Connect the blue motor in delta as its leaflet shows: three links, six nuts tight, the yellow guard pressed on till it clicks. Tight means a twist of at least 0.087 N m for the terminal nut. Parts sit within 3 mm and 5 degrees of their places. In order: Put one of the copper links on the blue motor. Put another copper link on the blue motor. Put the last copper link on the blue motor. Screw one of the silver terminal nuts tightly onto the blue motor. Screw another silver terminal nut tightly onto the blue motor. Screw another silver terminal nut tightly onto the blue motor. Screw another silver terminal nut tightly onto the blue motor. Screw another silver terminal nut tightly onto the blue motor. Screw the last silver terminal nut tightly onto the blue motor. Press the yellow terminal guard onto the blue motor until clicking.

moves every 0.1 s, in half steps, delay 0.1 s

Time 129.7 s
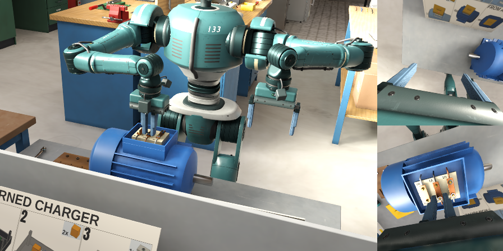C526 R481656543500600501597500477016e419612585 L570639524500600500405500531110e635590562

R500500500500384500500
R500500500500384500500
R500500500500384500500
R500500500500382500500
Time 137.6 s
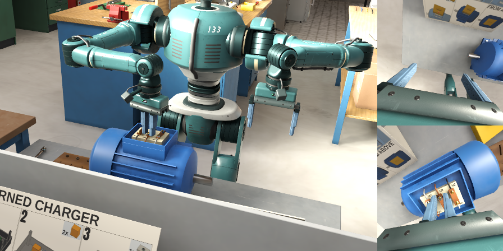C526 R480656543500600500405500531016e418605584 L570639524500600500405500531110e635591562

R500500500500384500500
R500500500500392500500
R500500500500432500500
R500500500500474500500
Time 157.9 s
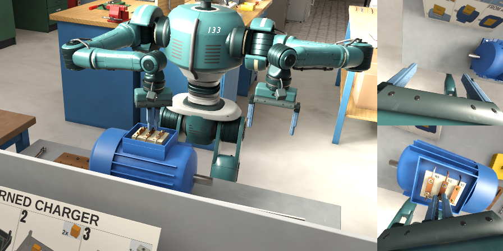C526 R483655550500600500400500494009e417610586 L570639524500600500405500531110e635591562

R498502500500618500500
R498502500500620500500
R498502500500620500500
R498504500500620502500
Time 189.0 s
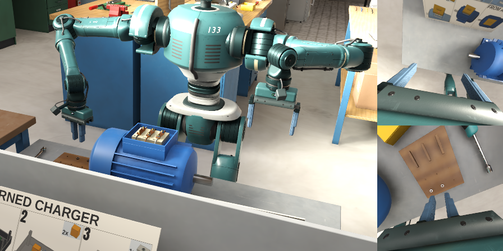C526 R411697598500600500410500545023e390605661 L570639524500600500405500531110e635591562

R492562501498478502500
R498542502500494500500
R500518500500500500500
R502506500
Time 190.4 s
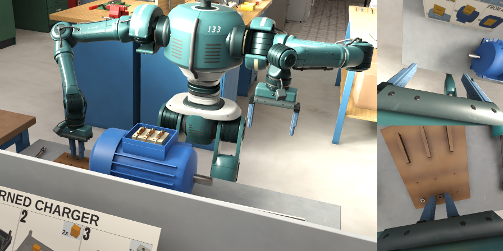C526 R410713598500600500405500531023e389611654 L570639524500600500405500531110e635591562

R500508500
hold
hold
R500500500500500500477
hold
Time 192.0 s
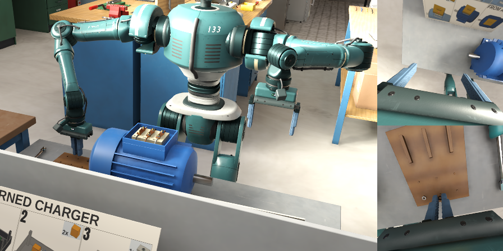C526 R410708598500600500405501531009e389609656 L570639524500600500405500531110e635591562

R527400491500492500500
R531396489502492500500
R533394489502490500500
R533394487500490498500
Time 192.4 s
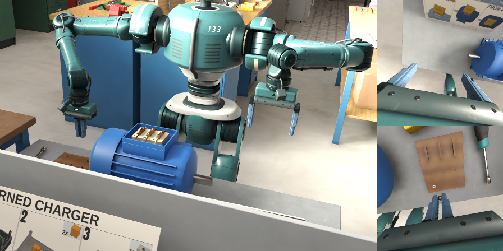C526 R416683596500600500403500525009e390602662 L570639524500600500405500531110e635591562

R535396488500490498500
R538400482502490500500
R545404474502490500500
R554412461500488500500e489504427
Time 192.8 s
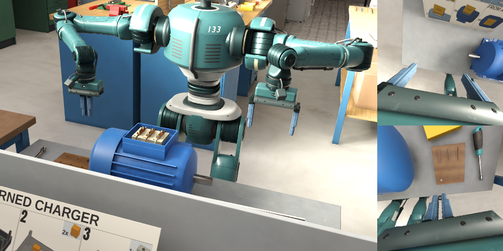C526 R423664593500600500402500518009e389601660 L570639524500600500405500531110e635591562

R563424450500486498500e492502403
R571444437500484498500e500504377
R578464427500484500500e512506363
R578482423500484500500
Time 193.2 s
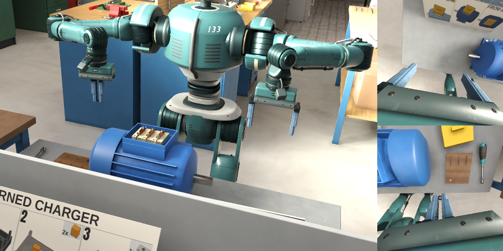C526 R436647583500600500400500508009e388602641 L570639524500600500405500531110e635591561

R579494420500486500500
R577502419500486500500
R577506419500486500500
R577508419498486498500
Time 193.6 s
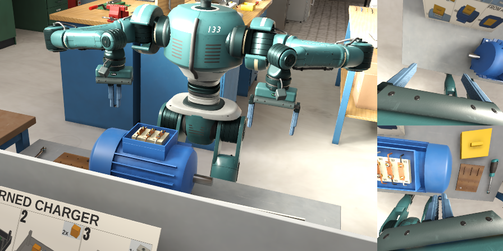C526 R453645566500600501400500497009e395604612 L570639524500600500405500531110e635591561

R575510419498486498500
R566516428498486500500
R554522441498488500500
R532528465
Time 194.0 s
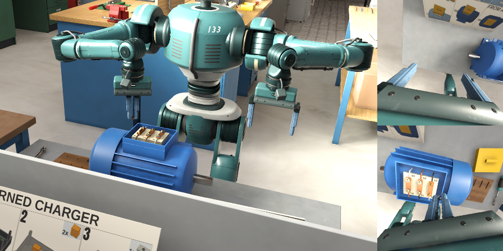C526 R469647550500600501401500486009e409605593 L570639524500600500405500531110e635591561

R509530487
R498518500
R498506502
hold
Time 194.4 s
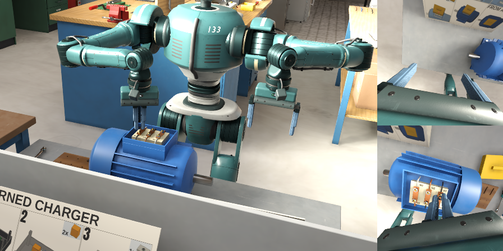C526 R473652545500600500401500483009e413608589 L570639524500600500405500531110e635591561

hold
hold
R498506500
R498510500
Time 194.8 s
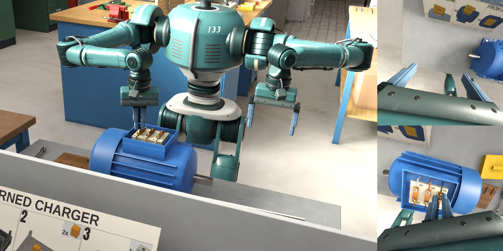C526 R473653545500600500401500483009e412608589 L570639524500600500405500531110e635591562

R500512500
R500510500
R500506500
R500504500500508500500
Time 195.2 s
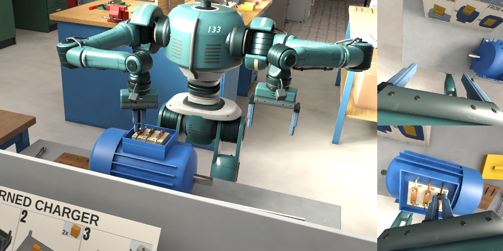C526 R473655545500600500401501483009e412609590 L570639524500600500405500531110e635591562

R498502498500550500500
R498502498500594500500
R498504500500614502500
R498504500500620502500
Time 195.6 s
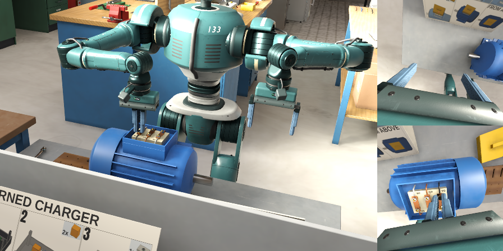C526 R473655545500600500404500530009e413610590 L570639524500600500405500531110e635591562

R498504500500620500500
R498504500500620500500
R498504500500620500500
R498504500500622500500
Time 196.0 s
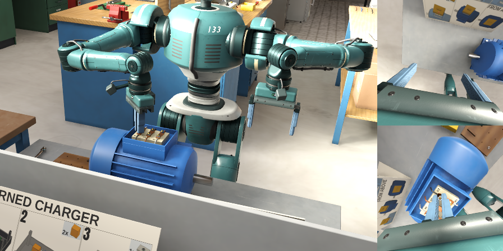C526 R473655545500600500463500593009e413612589 L570639524500600500405500531110e635591562

R498504500500622500500
R498504500500620502500
R498504502500620502500e500500500
R498504502500620500500e494482501
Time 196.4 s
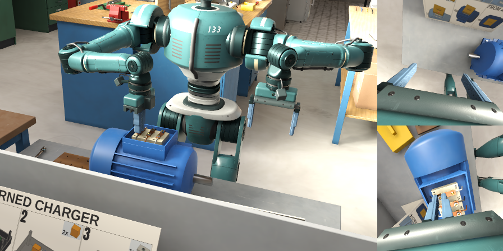C526 R473655545500600500558500581009e414613589 L570639524500600500405500531110e635591562

R498504502500620500500
R498504502500620500500
R500504502502620500500
R500504502502620500500
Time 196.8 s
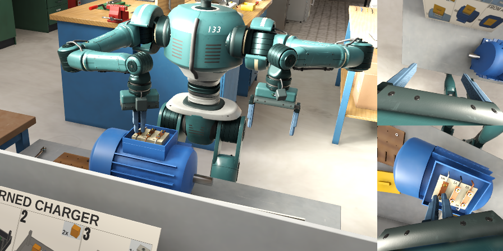C526 R473655545500600500599500517009e413612590 L570639524500600500405500531110e635591562

R500504502502622500500
R500504502500620500500e498490500
R500504502500620502500e496482500
R500504502502620500500
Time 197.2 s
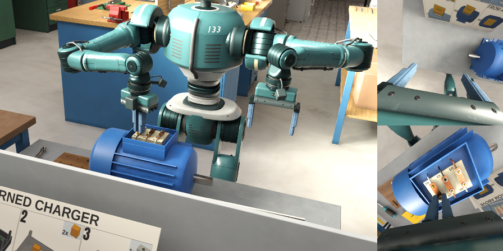C526 R473655545500600500575500433009e413613590 L570639524500600500405500531110e635591562

R500504500502620500500
R500504500502612500500
R500504500500570500500
R500504500500526500500
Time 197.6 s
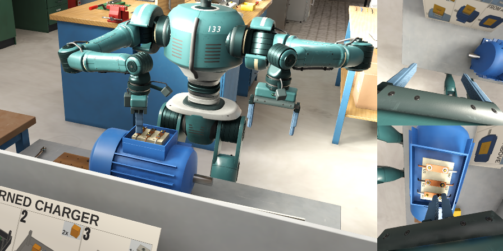C526 R473655545500600501501501400009e413613590 L570639524500600500405500531110e635591562

hold
hold
R500504500500498500510
R500504500500498500507
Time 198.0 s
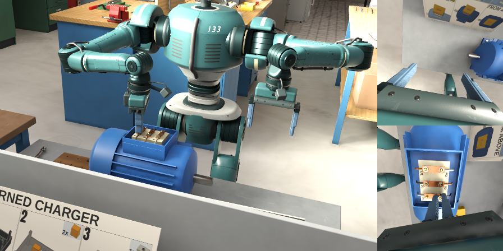C526 R473655545500600500496501400013e413613590 L570639524500600500405500531110e635591562

R500502500
hold
R500498500500492500500
R498498500500452500500
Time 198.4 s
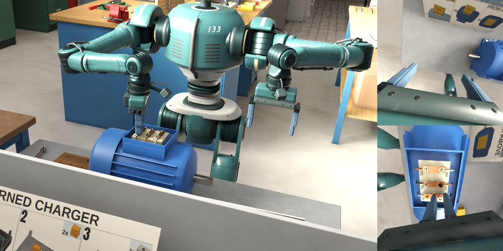C526 R473656545500600501498501400016e413613590 L570639524500600500405500531110e635591562

R498498500500408500500
R498500500500388500500
R500500500500384500500
R500500500500384500500
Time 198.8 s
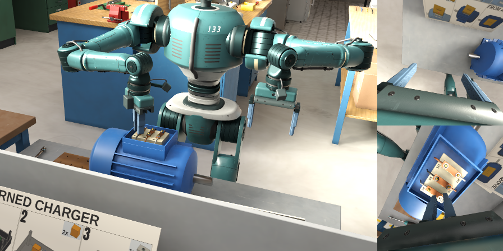C526 R472656545500600501560501420016e413612590 L570639524500600500405500531110e635591562

R500500500500384500500
R500500500500384500500
R500500500500382500500
R500500500502384500500
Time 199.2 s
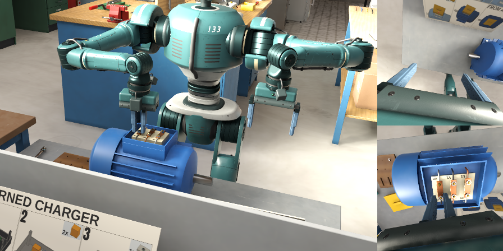C526 R472656545500600500600500495016e413610590 L570639524500600500405500531110e635591562

R500500500502384500500
R500500500500382498500
R500500500500384498500
R500500500500384500500
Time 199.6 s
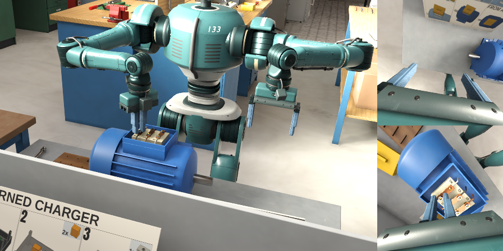C526 R472656545500600501568499573016e412609589 L570639524500600500405500531110e635591562

R500500500500384500500
R500500500500384500500
R500500500500384500500
R500500500500384500500
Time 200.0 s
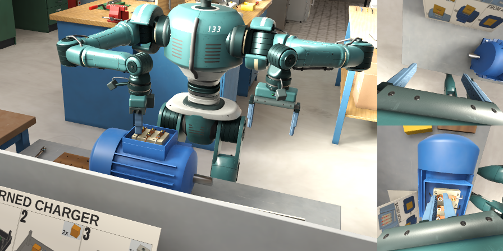C526 R472656545499600500488500599016e412607589 L570639524500600500405500531110e635591562

R500500500500384500500
R500500500500384500500
R500500500502382500500
R500500500502382500500
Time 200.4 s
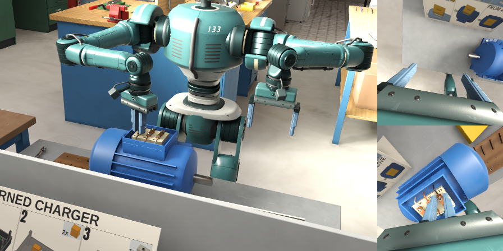C526 R472656545500600500411500545016e412606590 L570639524500600500405500531110e635591562

R500500500500384500500
R500500500500384500500
R500500500500392500500
R500500498500432500500
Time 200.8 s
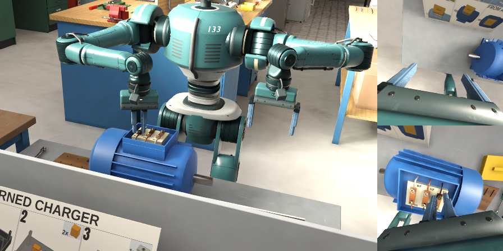C526 R472656546500600500404500471016e412605590 L570639524500600500405500531110e635591562

R500500500500476500500
R500500500500496500500
hold
hold
R500500500500500500484
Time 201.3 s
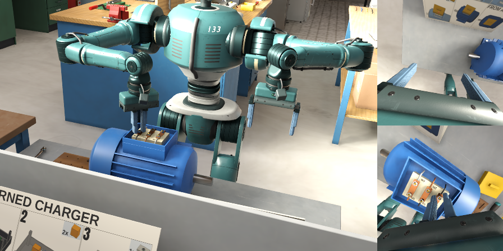C526 R472656545500600500412500453016e412605590 L570639524500600500405500531110e635591562

hold
hold
hold
R498500500500510500500
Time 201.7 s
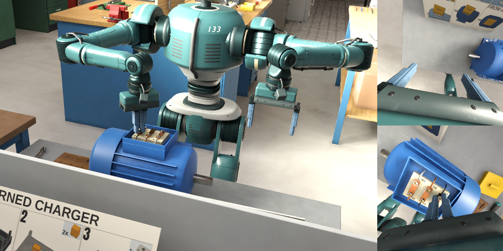C526 R473656546500600500412500452010e412605590 L570639524500600500405500531110e635591562

R500500500500550500500
R500500500500592500500
R500500498500612500500
R500500498500616500500e502500498
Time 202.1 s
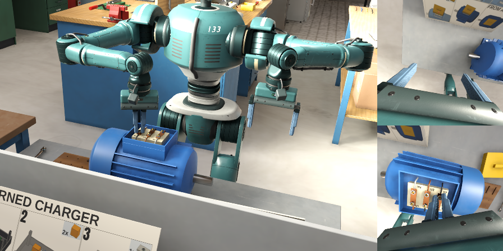C526 R473656546500600500400500497009e412606590 L570639524500600500405500531110e635591562

R500500500500616500500
R500500500500616500500
R500500500500616500500
R498500500500616500500
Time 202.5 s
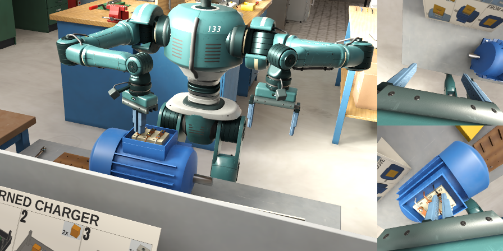C526 R473656546500600500433500575009e412606589 L570639524500600500405500531110e635590562

R498500500500616500500
R498500500500618500500
R498500500500618502500
R498500500500616502500e502500498
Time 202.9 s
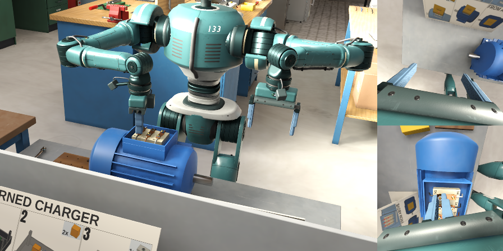C526 R473656545500600500515499599009e412608590 L570639524500600500405500531110e635590562

R498500500500616502500
R498500500500616500500
R500500500500616500500
R500500502500616500500
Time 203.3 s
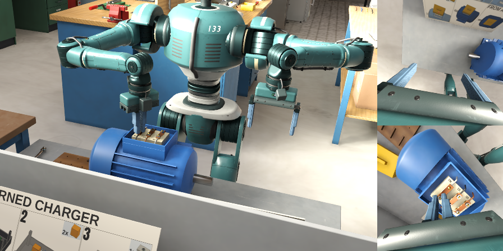C526 R473656545500600501585499553009e413609589 L570639524500600500405500531110e635590562

R500500502500618500500
R500500502500616500500
R500500502502616500500
R500500502502616500500
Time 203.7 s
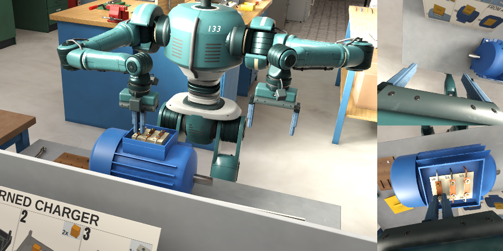C526 R473656545500600500595500469009e413611590 L570639524500600500405500531110e635590562

R500500502502618500500e502504498
R500500500500616500500
R500500500500616500500
R500500500502610500500
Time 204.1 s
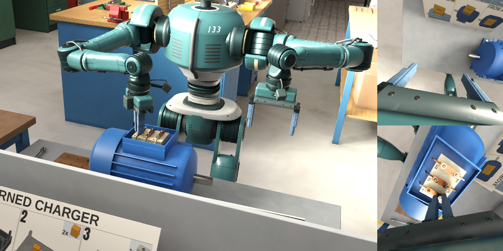C526 R473656545501600500537500407009e413612590 L570639524500600500405500531110e635591562

R500500500502568500500
R500500500500524500510
R500500500500504500507
hold
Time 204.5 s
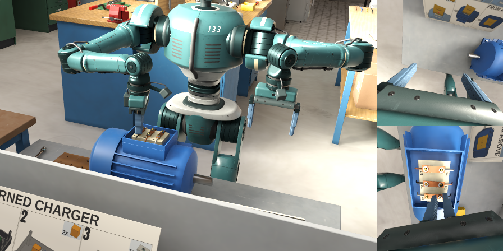C526 R473656545501600501496501400018e413613590 L570639524500600500405500531110e635591562

hold
R500500500500492500500
R500500500500452500500
R500500500500408500500
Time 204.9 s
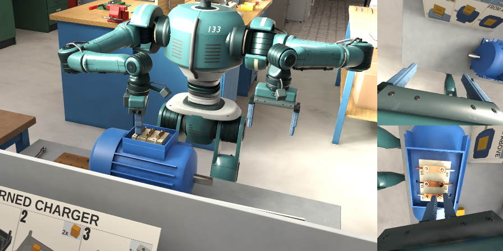C526 R473656545501600501503501400016e413613590 L570639524500600500405500531110e635591562

R500500500500388500500
R500500500500384500500
R500500500500382500500
R500498500500382500500
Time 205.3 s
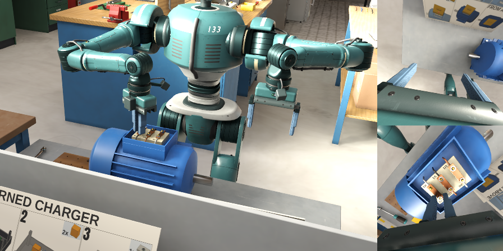C526 R473656545500600501576501435016e413612589 L570639524500600500405500531110e635591562

R500498500500384500500
R500500500500384498500
R500502500500384498500
R500500500500384500500
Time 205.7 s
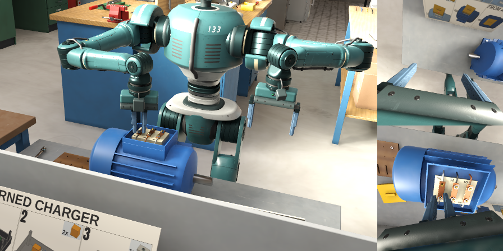C526 R473656545500600501599500516016e413610589 L570639524500600500405500531110e635591562

R500500500500384500500
R500500500500382500500
R500500500500384498500
R500500500500384498500
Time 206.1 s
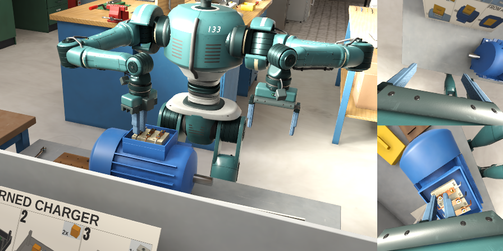C526 R473656545500600501541499591016e413608589 L570639524500600500405500531110e635591562

R500500500500384500500
R500500500500382500500
R502498500500384500500
R500498500500384500500
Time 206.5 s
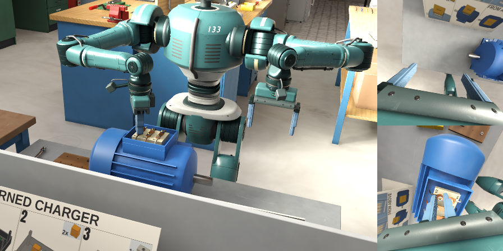C526 R473656545500600500467499594016e412607589 L570639524500600500405500531110e635591562

R500500500500384500500
R500502500500384500500
R500500500500382500500
R500500500500384500500
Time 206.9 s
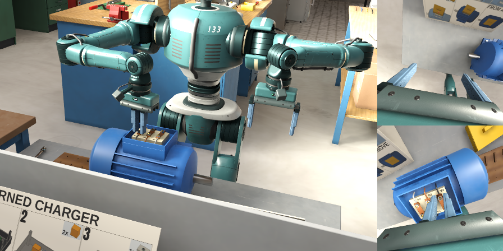C526 R473656545500600500406500535016e412606589 L570639524500600500405500531110e635591562

R500500500502384500500
R500500500502392500500
R500500498500432500500
hold
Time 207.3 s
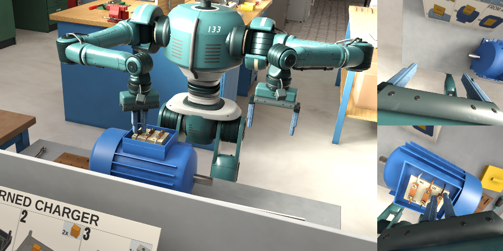C526 R473656545500600501410500457016e412605589 L570639524500600500405500531110e635591562

R500500500500496500500
hold
hold
R500500500500500500484
hold
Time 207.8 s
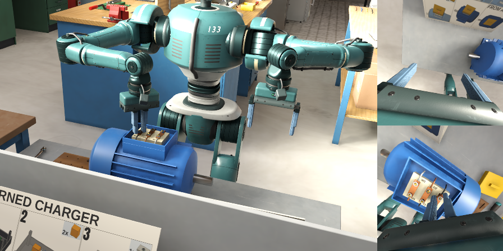C526 R473656545500600500412500453016e412605589 L570639524500600500405500531110e635591562

hold
hold
R500500500500508500500
R500500500500550500500
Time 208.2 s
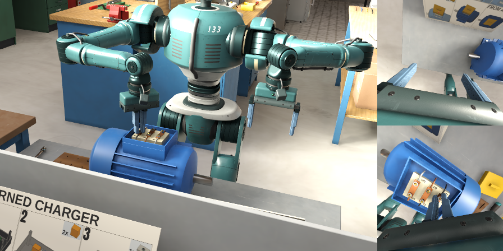C526 R473656545500600501412500453009e412605589 L570639524500600500405500531110e635591562

R500500502500592500500
R500500502500612500500e498498502
R500500502500616500500
R500500502500616500500
